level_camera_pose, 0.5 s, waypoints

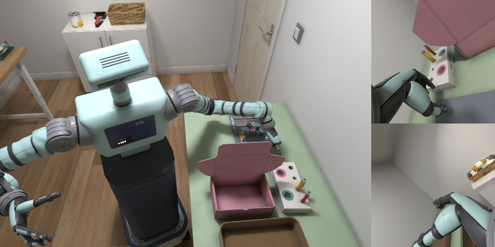R -319 535 231, 99 -10 10, 10 2 -99, 81, tips 13 -10 103, 18 89 104, 3 90 105. L 396 918 713, 9 99 -4, -56 9 83, 26, tips 13 -12 105, 12 -66 105, 5 -36 62. Base. Camera 1804, -1 72 70, 100 2 0
R420634308599490510510502401081t500500500i500500500m500500500 L599729428509599496444509583026t500500500i500500500m500500500 B500500500

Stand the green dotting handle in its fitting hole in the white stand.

L590736444537591520454500589027
